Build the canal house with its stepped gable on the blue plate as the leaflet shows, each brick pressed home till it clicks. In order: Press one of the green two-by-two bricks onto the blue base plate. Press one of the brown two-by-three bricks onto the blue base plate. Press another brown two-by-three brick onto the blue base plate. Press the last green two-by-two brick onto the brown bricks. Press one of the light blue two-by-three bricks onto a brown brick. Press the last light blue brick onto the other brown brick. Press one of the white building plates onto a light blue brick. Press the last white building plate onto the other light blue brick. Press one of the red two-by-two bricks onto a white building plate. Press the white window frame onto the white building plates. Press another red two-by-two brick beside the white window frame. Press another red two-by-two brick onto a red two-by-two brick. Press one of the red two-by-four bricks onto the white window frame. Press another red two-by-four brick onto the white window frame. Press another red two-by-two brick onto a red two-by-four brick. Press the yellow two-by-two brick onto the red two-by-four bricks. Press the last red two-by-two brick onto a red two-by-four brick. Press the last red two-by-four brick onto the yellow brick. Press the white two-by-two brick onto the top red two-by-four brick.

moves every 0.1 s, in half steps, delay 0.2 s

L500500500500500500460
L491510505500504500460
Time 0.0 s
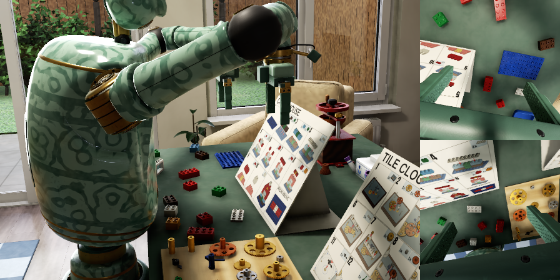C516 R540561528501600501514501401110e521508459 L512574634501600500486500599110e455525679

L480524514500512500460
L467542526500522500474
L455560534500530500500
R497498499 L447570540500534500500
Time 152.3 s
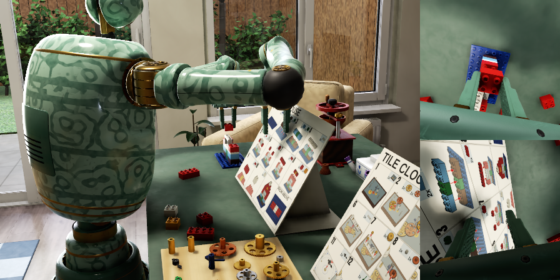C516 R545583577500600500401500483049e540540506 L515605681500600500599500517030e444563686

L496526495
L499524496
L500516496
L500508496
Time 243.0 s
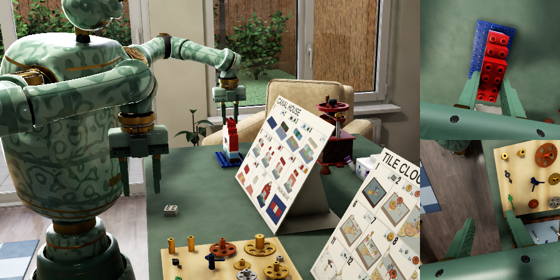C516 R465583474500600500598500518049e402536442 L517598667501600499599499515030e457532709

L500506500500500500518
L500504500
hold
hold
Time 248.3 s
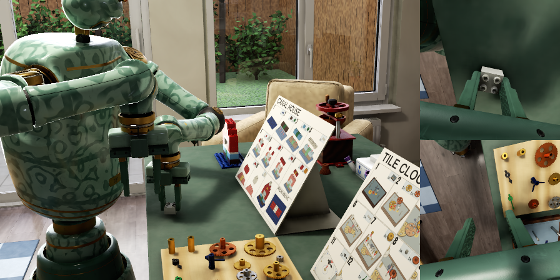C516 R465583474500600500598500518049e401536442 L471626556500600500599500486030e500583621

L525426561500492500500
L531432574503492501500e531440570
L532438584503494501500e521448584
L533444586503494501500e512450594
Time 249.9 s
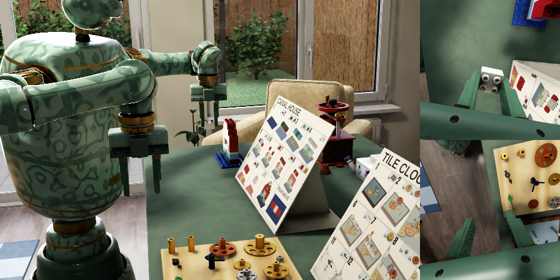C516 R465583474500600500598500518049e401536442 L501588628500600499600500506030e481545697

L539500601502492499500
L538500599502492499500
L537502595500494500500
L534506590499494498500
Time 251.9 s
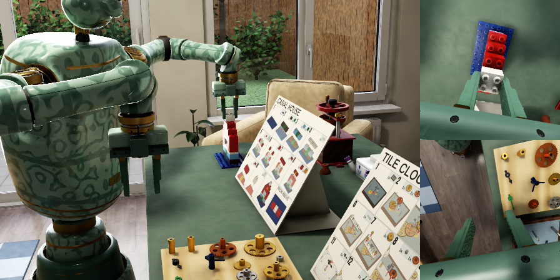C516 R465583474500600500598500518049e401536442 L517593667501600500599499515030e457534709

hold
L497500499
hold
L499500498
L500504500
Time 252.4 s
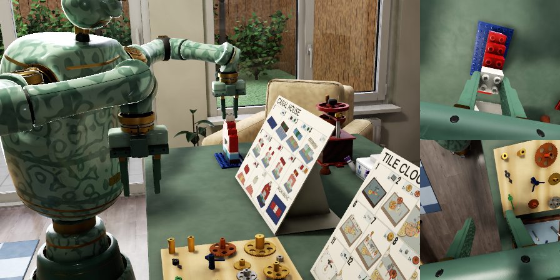C516 R465583474500600500598500518049e401536442 L516593667501600500599499515030e457534709

L500510500
L501516502
L501520502
L501516502
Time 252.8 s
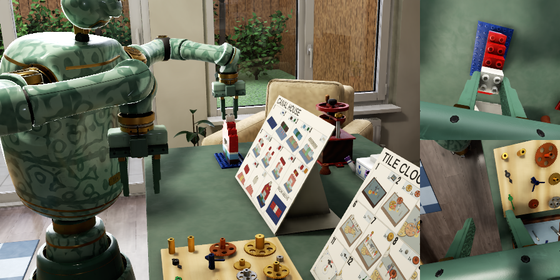C516 R465583474500600500598500518049e401536442 L516594667501600500599499515030e457534709

L501514502
L500504500
L500492500
L500490500
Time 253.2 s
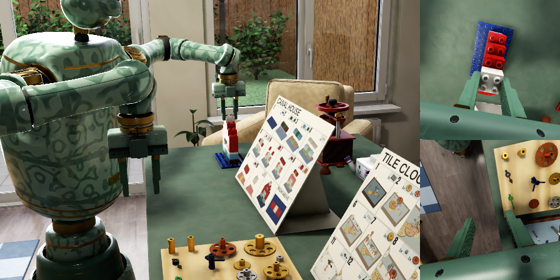C516 R465583474500600500598500518049e401536442 L516594667501600500599499515030e457534709

hold
hold
hold
L501502502
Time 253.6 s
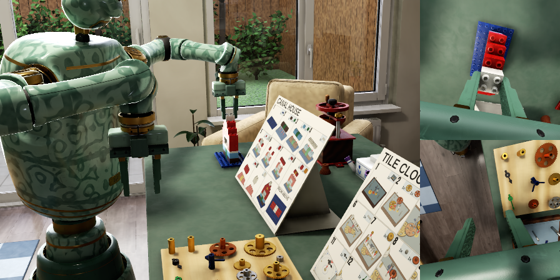C516 R465583474500600500598500518049e401536442 L516593667501600500599499515030e457534709

L498506501500500500518
hold
hold
hold
L500496500500500500532
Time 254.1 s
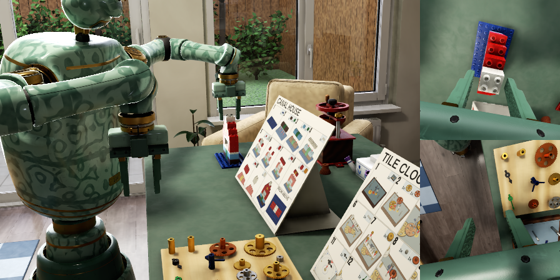C516 R465583474500600500598500518049e401536442 L516594667501600500599499515048e457534709

L500476500
L499458503
L494454517
L486458535
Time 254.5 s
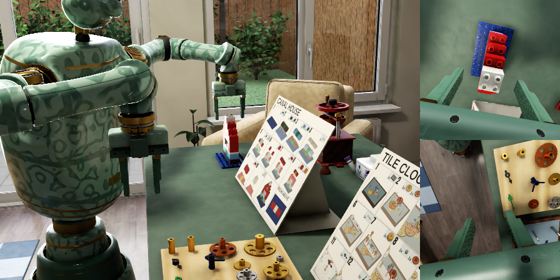C516 R465583474500600500598500518049e401536442 L516591667501600500599499515080e456534709

L477464556
L470466573
L468468583e436484505
L466470584
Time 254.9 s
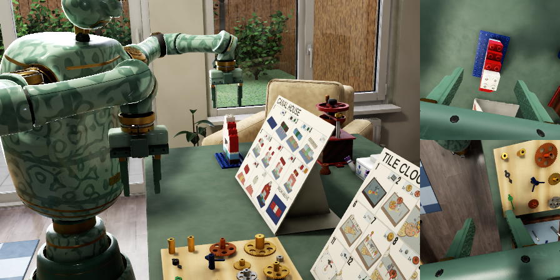C516 R465583474500600500598500518049e401536442 L513582677501600500599499515080e446529711

L466472586
L466474586
L467476581
L471476575501500502500e469500497
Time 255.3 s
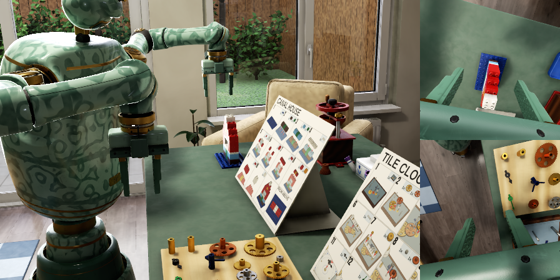C516 R465583474500600500598500518049e401536442 L506576696501600500599499515080e433526711

L476480561
L483488545
L490492523
hold
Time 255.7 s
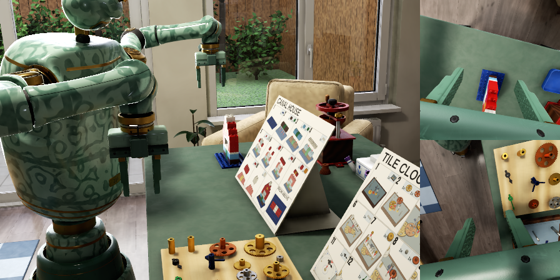C516 R465583474500600500598500518049e401536442 L500571711500600499599500515080e428526710

L500500500
hold
hold
hold
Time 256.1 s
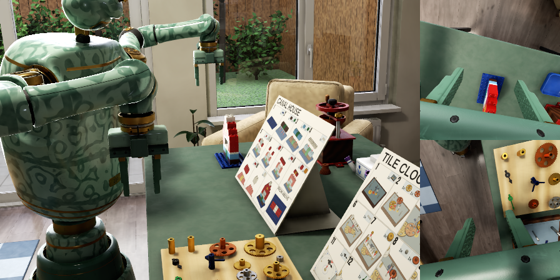C516 R465583474500600500598500518049e402536442 L500571712500600500599500515080e427526710

hold
hold
hold
hold
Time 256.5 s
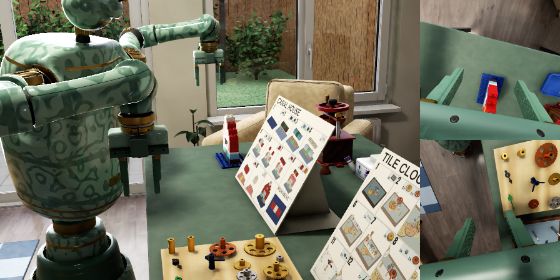C516 R465583474500600500598500518049e402536442 L500571712500600500599500515080e427526710

hold
hold
hold
hold
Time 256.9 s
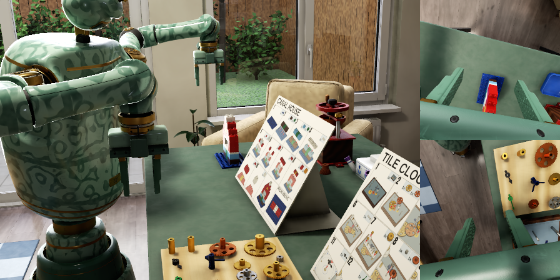C516 R465583474500600500598500518049e402536442 L500571712500600500599500515080e427526710

done
